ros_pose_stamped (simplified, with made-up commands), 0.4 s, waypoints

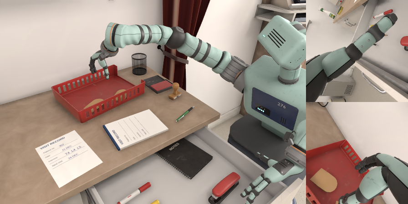R 665 -465 1065, 1 -3 -100, 31 -95 3, 64, tips 13 1 105, 18 78 105, 4 78 106. L 505 214 946, 9 20 -98, -95 31 -2, 81, tips 104 -16 34, 30 -111 91, 4 -117 95. Camera 967 327 1493, -48 -67 -57, -82 58 0
right_pose: {position: {x: 0.6651, y: -0.4645, z: 1.0648}, orientation: {x: 0.987, y: 0.158, z: 0.000, w: 0.017}}
right_gripper: {position: 0.0645}
right_thumb: {thumb_x: 0.0131, thumb_y: 0.0009, thumb_z: 0.1047}
right_index: {index_x: 0.0183, index_y: 0.0776, index_z: 0.1055}
right_middle: {middle_x: 0.0038, middle_y: 0.0782, middle_z: 0.1056}
left_pose: {position: {x: 0.5055, y: 0.2141, z: 0.9462}, orientation: {x: -0.583, y: 0.804, z: 0.057, w: 0.096}}
left_gripper: {position: 0.0806}
left_thumb: {thumb_x: 0.1036, thumb_y: -0.0161, thumb_z: 0.0345}
left_index: {index_x: 0.0304, index_y: -0.1113, index_z: 0.0905}
left_middle: {middle_x: 0.0039, middle_y: -0.1172, middle_z: 0.0953}

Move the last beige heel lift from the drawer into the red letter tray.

right_pose: {position: {x: 0.6642, y: -0.4632, z: 1.0654}, orientation: {x: 0.987, y: 0.158, z: 0.000, w: 0.017}}
right_gripper: {position: 0.0648}
right_thumb: {thumb_x: 0.0131, thumb_y: 0.0002, thumb_z: 0.1046}
right_middle: {middle_x: 0.0038, middle_y: 0.0784, middle_z: 0.1056}
left_pose: {position: {x: 0.5051, y: 0.2142, z: 0.9464}, orientation: {x: -0.583, y: 0.804, z: 0.057, w: 0.096}}
left_thumb: {thumb_x: 0.1036, thumb_y: -0.0161, thumb_z: 0.0344}
left_index: {index_x: 0.0307, index_y: -0.1124, index_z: 0.0894}
left_middle: {middle_x: 0.0044, middle_y: -0.1171, middle_z: 0.0953}
